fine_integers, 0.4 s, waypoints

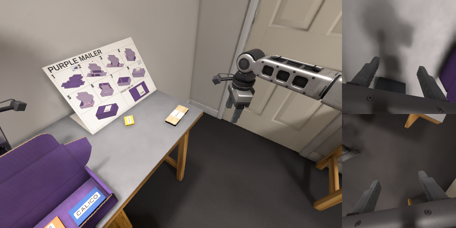R 523 -314 889, -1 0 -100, 98 -21 -1, 73. L 427 414 904, -4 11 -99, -75 -65 -4, 73. Base. Camera 121 -12 1298, 72 -11 -69, -15 -99 0
52293,-31437,88864,-24374,-19741,58,7316,42742,41442,90412,-27790,12635,1256,7344,0,0,0

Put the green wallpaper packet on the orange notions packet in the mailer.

52880,-37351,86593,-27705,-14840,18,7316,40459,52285,90684,-26808,14328,1972,7344,-2,2,0
